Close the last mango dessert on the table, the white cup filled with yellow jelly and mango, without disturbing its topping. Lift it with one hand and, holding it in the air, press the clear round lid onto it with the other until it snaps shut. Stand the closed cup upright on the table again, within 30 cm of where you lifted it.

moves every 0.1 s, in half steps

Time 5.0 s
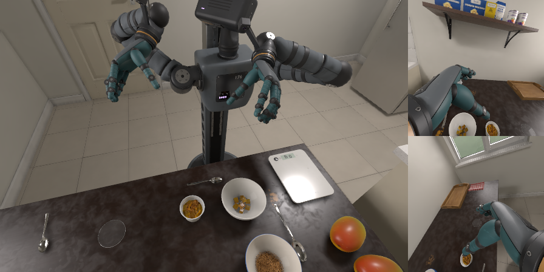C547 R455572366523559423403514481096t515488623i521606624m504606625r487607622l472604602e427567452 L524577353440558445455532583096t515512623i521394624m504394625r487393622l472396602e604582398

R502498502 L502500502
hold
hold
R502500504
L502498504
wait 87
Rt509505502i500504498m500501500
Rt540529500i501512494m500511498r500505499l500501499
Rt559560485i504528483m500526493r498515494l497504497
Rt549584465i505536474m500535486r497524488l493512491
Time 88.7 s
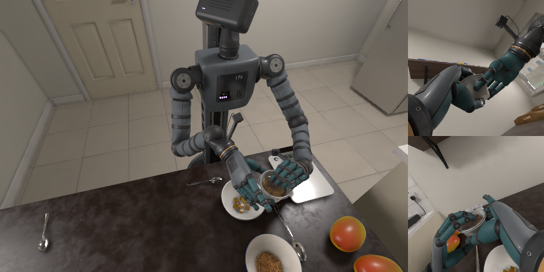C547 R545624325586541470478477405091t515511627i526643597m503590627r486582625l471605602e475661393 L546625326425505434504600504049t516482624i520418625m504418625r488418621l473412610e603653419

hold
hold
hold
hold
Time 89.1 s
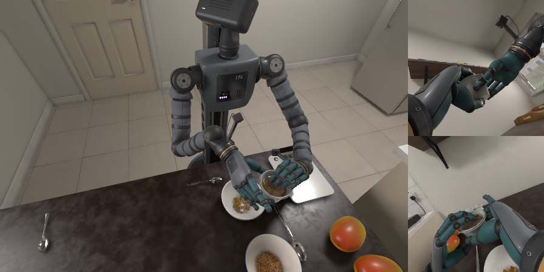C547 R545624325586541470478477405091t515511627i526643597m503590627r486582625l471605602e475661393 L546625326425505434504600504049t516482624i520418625m504418625r488418621l473412610e603653419

hold
hold
hold
hold
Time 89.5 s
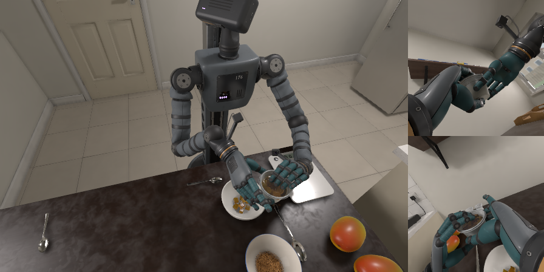C547 R545624325586541470478477405091t515511627i526643597m503590627r486582625l471605602e475661393 L546625326425505434504600504049t516482624i520418625m504418625r488418621l473412610e603653419

hold
Lt503459486i500525496m500514497r500504500l500498500
Lt501480498i500510501m500502500r500495502l499493498
Lt500513502i500490502m500485501r500483501l499487494
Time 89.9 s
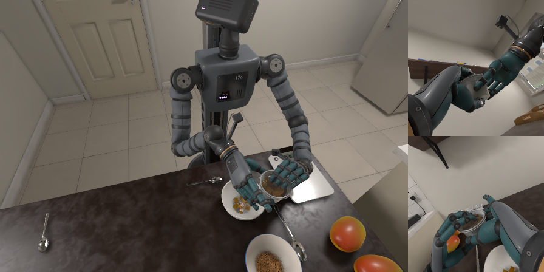C547 R545624325586541470478477405091t515511627i526643597m503590627r486582625l471605602e475661393 L546625326425505434504600504051t515482625i521417626m504416626r488415623l472408608e603653419

Lt500525500i500478498m500479499r500482500l500489495
Lt500533496i500477496m500477498r500484499l500489495
Lt500523496i500485497m500488499r500489499l500496498
Lt500510498i500495499r500494499l500498499
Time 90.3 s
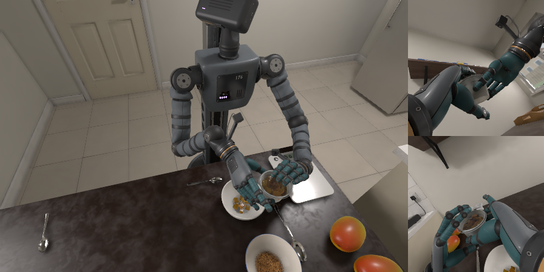C547 R546624325586541471479477405090t515511627i526643597m503589627r486582625l471605602e475661393 L546625326425505434504600504096t515513623i521393624m504393625r488395622l472397603e603653418

Lt500501500l500499499
hold
Ll500499500
Ll500499500
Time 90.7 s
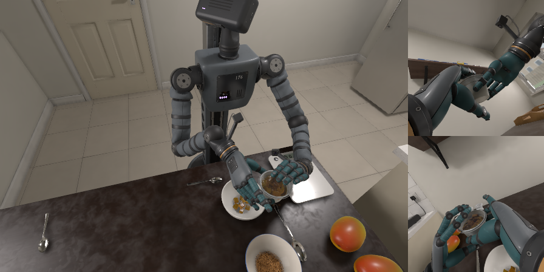C547 R546624325586541470478477405090t514511627i526643597m503589627r486582625l471605602e475661393 L546625326425505434504600504096t515512623i521394624m504393625r487393621l472396602e603653418

hold
hold
hold
hold
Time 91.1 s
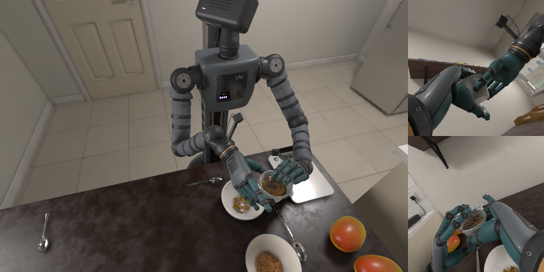C547 R545624325586541470478477405090t514511627i526643597m503589627r486582625l471605602e475661393 L546625326425505434504600504096t515512623i521394624m504393625r487393621l472396602e603653418

hold
L503498506
L513498513
L524500523
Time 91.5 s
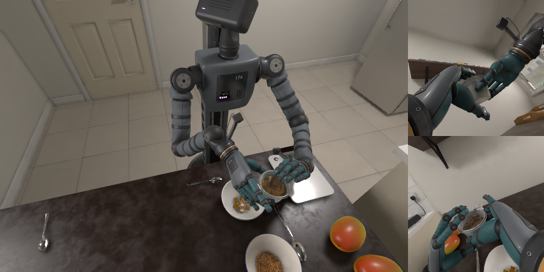C547 R545624325586541470478477405090t514511627i526643597m503589627r486582625l471605602e475661393 L548625327426506433504600504096t515512623i521394624m504393625r487393621l472396602e604653420

L535500534
L546498541
L558494544
L566490543
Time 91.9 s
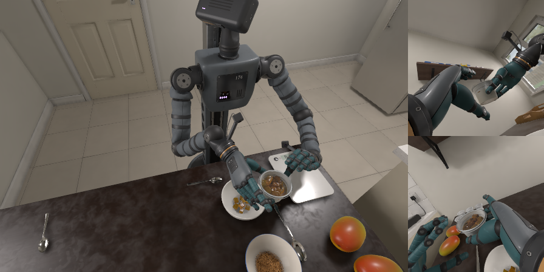C547 R546624325586541471479477405090t514511627i526643597m503589627r486582625l471605602e475661393 L560625336426505433504600504096t515512623i521394624m504393625r487393621l472396602e611652429

L574484538
R494500501 L573482530
R484504502 L566482525
R471508505 L556484522
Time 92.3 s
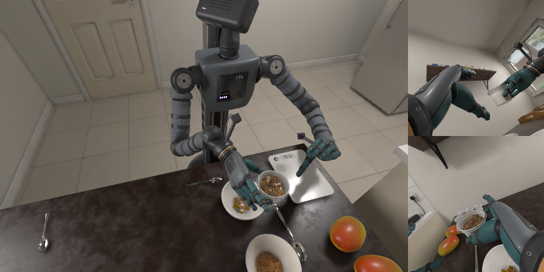C547 R543625325586541470478477405090t514512627i526643597m503589627r486582625l471605602e474661394 L575621342426505433504600504096t515512623i521394624m504393625r487393621l472396602e620647437

R459512506500498500500 L548488517
R449516505500496500500 L537490514
R439522506500496500500 L527490511
R431524507500496500500e422494532 L517494508
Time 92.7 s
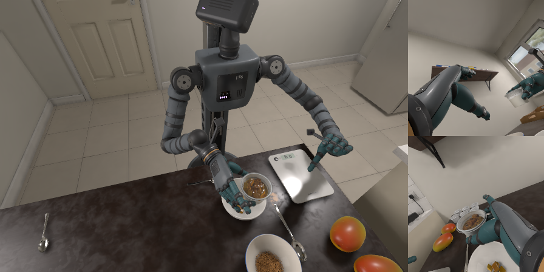C547 R532629326587541473481477405090t514512627i526643597m503589627r486582625l471605602e463662398 L584619345425505434504600504096t515512623i521394624m504393625r487393621l472396602e623643440

R423526508500496500500
R415530507500494500500
R413532507500494500500 L498498502
R413532507500496500500
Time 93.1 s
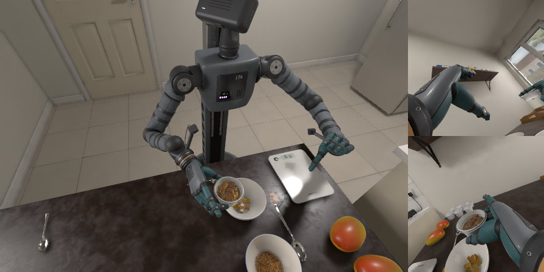C547 R513636328588541476485477404090t514512627i526643597m503589627r486582625l471605602e443657409 L584619345425505434504600504096t515512623i521394624m504393625r487393621l472396602e624643440

R415530509500494500500
R417532509500494500500
R423538508500496500500
R431542507500496500500e468470535
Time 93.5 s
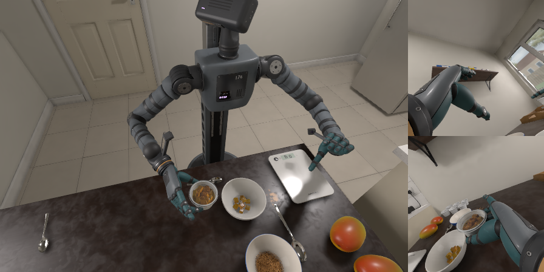C547 R495644329588542479488477403090t514512627i526643597m503589627r486582625l471605602e427646420 L584619345425505434504600504096t515512623i521394624m504393625r487393621l472396602e624643440

R445546504e497500528 L500500502
R459550504e516522522
R473550505500498500500e523530514
R483546504e523528508
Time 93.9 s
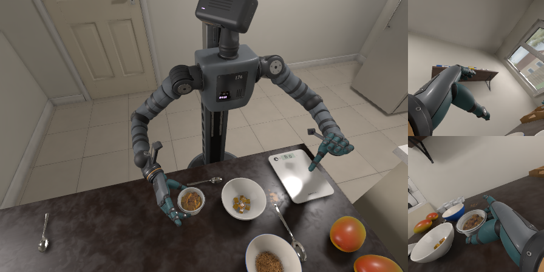C547 R487655329589541480489477403090t514512627i526643597m503589627r486582625l471605602e429649426 L584619345425505434504600504096t515512623i521394624m504393625r487393621l472396602e624643440

R492538503e522522504
R496530504500498500500e518516502
R500524504e512512499
R500516502
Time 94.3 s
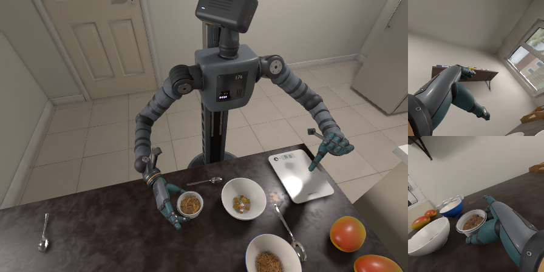C547 R486662330589541481490477403090t514512627i526643597m503589627r486582625l471605602e433653427 L584619345426505433504600504096t515512623i521394624m504393625r487393621l472396602e624643440

hold
hold
hold
hold
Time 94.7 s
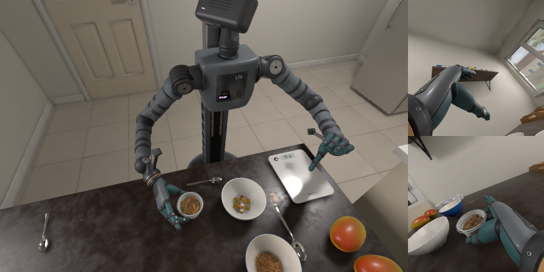C547 R486662330589541481490477403090t514512627i526643597m503589627r486582625l471605602e433654427 L584619345426505434504600504096t515512623i521394624m504393625r487393621l472396602e624643440

R500502502
R500506502500500502500
R500508502
R500508502500500502500
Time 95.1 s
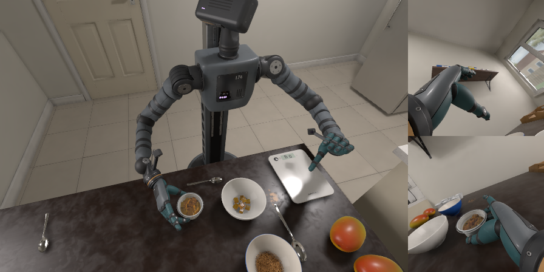C547 R486664330589542481490477403090t514512627i526643597m503589627r486582625l471605602e434654427 L584619345426505433504600504096t515512623i521394624m504393625r487393621l472396602e624643440

R500508502500500502500
R500508502500500502500
R500510502500500502500
R500510502
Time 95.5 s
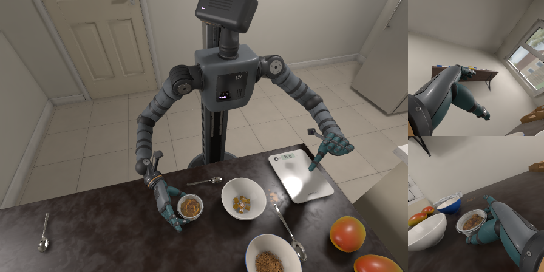C547 R486666330588544481491477403090t514512627i526643597m503589627r486582625l471605602e434655427 L584619345426505433504600504096t515512623i521394624m504393625r487393621l472396602e624643440

R500508502
R500508502
R500508502
R500508502
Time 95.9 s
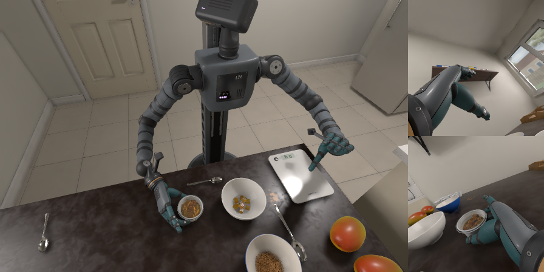C547 R486668330588544481491477403090t515512627i526643597m503589627r486582625l471605602e436656427 L584619345426505433504600504096t515512623i521394624m504393625r487393621l472396602e624643440

R500508502
R500510502
R500498502
hold
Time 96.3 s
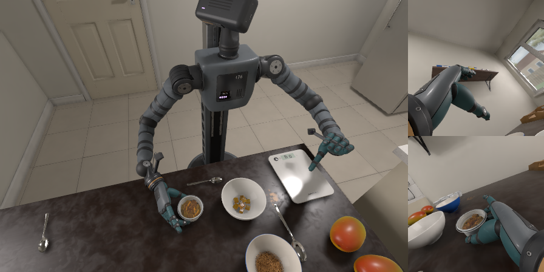C547 R486669330588544481491477403090t516512627i526643597m503589627r486581625l471605602e436656427 L584619345426505433504600504096t515512623i521394624m504393625r487393621l472396602e624643440

hold
hold
hold
hold
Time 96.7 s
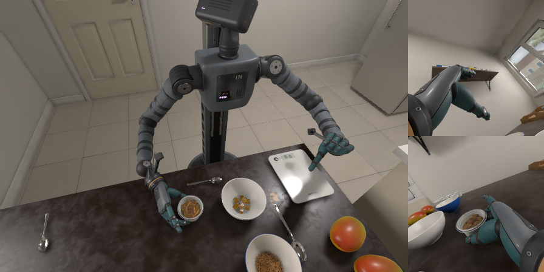C547 R486669330588544481491477403090t516512627i526643597m503589627r486581625l471605602e436656427 L584619345426505433504600504096t515512623i521394624m504393625r487393621l472396602e624643440

Rt499477496i497478519m501514498r501522496l501497502
Rt499469493i495466526m501522497r501530495l501500500
Rt500466491m501523496r502528495
Rt501488497m500508499r501510498
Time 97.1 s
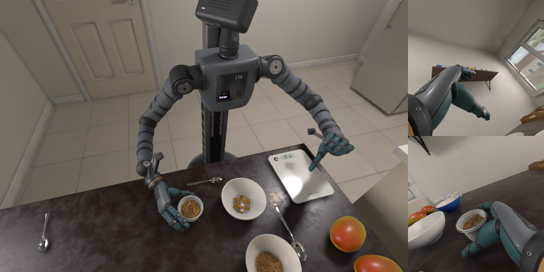C547 R486668330588544481491477403096t515482621i522613621m504611624r488610620l472604602e436656428 L584619345426505433504600504096t515512623i521394624m504393625r487393621l472396602e624643440

Rt500502501i499491504m500498501r500499500
Ri499493503
R489494505i499496502m500497501r500498501
R477488508
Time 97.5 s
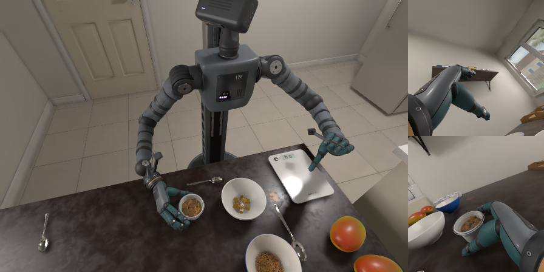C547 R484668330588544481491477403096t515487623i521605624m504607625r488607621l472604602e435656428 L584619345426505433504600504096t515512623i521394624m504393625r487393621l472396602e624643440

R467482511
R459476510
R453466511
R450458513
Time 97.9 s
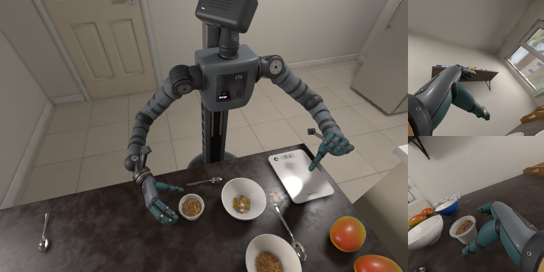C547 R475662332588544481491477403096t515487623i521603625m504607626r488607622l472604602e432653430 L584619345426505434504600504096t515512623i521394624m504393625r487393621l472396602e624643440

R457450512
R465448508
R473452507
R479460508
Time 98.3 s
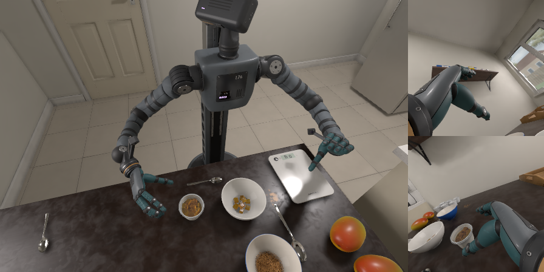C547 R467651334588544481491477403096t515487623i521603625m504607626r488607622l472604602e428648431 L584619345426505434504600504096t515512623i521394624m504393625r487393621l472396602e624643440

R485470506
R490478503
R496488502
R500496502
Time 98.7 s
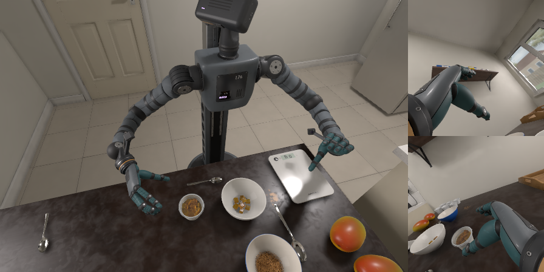C547 R465647334588544481491477403096t515487623i521603625m504607626r488607622l472604602e426646431 L584619345426505433504600504096t515512623i521394624m504393625r487393621l472396602e624643440

hold
hold
hold
hold
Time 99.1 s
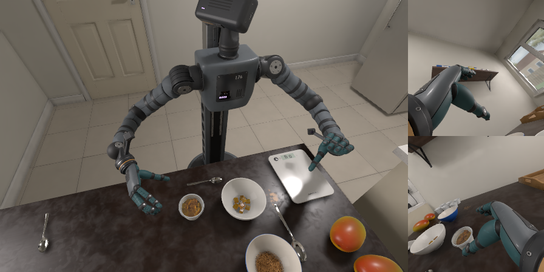C547 R465647334588544481491477403096t515487623i521603625m504607626r488607622l472604602e426646431 L584619345426505434504600504096t515512623i521394624m504393625r487393621l472396602e624643440

hold
R500498502
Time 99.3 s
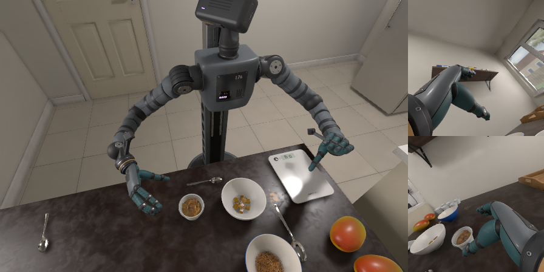C547 R465647334588544481491477403096t515487623i521603625m504607626r488607622l472604602e426646431 L584619345426505433504600504096t515512623i521394624m504393625r487393621l472396602e624643440

done
